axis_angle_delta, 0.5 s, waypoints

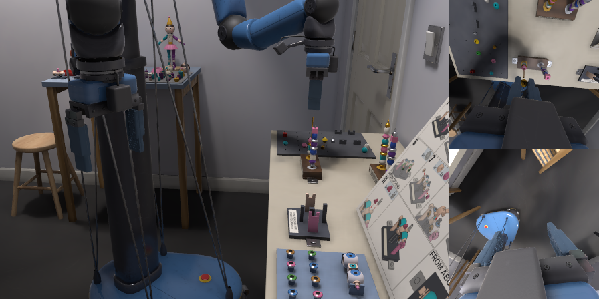R 372 -410 168, 0 0 -100, 0 -100 0, 94. L 488 98 163, 0 0 -100, 43 -90 0, 15. Base. Camera 887 -777 403, -57 74 -36, 80 61 -1

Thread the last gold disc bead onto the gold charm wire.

right position: 0.0 0.0 0.0
left position: 0.0 0.0 -2.0; gripper: 0.0
base: 0.0 0.0 0.0
